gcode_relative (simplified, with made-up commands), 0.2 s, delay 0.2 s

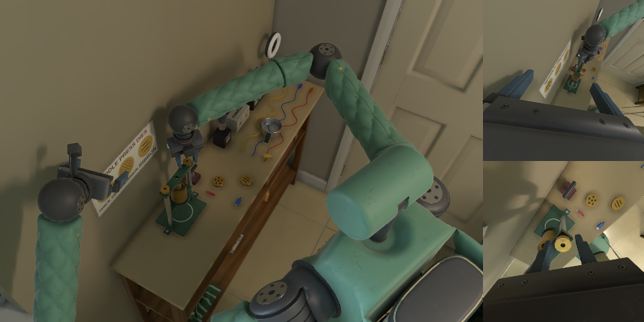R 703 85 244, 0 -1 -100, -27 -96 1, 45. L 602 390 561, 55 -58 -60, -78 -62 -11, 110. Camera -99 565 1467, 45 -41 -80, -64 -77 3

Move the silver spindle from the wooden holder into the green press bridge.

T1 G91 G1 X-4.8 Y-1.7 Z17.4 A0.1 B-0.4 C0.6 S44.7
